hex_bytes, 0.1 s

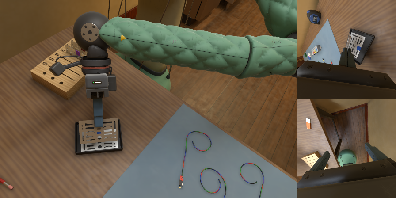R -517 342 556, 0 100 0, -80 0 60, 110. L -41 505 288, 12 76 -63, -13 65 75, 1. Camera 581, 13 80 59, 99 -16 0

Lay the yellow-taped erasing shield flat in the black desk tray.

8008008008008008000007F881F849800800800FED
